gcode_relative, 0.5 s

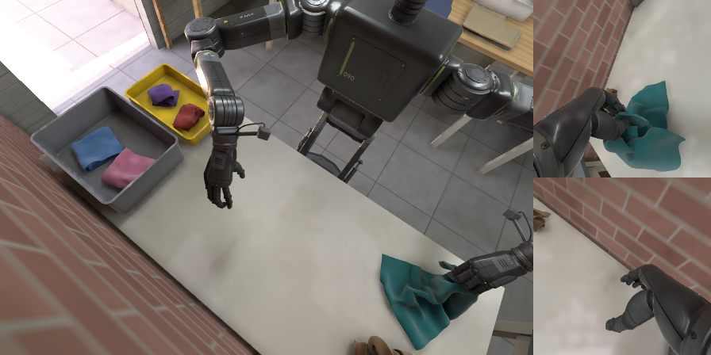R 521 -104 224, -7 24 -97, 97 26 0, 82, tips 15 -2 125, 21 95 127, 4 96 125, -12 96 121, -28 97 106. L 300 542 155, 23 10 -97, -73 68 -10, 2, tips 17 -43 122, 21 -60 125, 4 -59 125, -13 -56 122, -27 -56 109. Base. Camera 713 95 892, -38 -21 -90, -60 79 7

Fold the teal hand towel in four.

T1 G91 G1 X-7.3 Y-8.8 Z8.0 A5.6 B1.5 C-3.1 S75.5
T1 M100 (thumb) 0.1 5.2 -0.1
T1 M100 (index) -0.4 -2.9 1.4
T1 M100 (middle) 0.0 -3.6 0.0
T1 M100 (ring) 0.1 -2.0 0.0
T1 M100 (little) 0.3 -2.8 0.9
T2 G91 G1 X27.2 Y-7.5 Z79.1 A-9.1 B-2.4 C7.0 S0.0
T2 M100 (index) 0.3 1.1 -0.6
T2 M100 (middle) -0.1 1.3 0.1
T2 M100 (little) 0.1 1.3 0.0
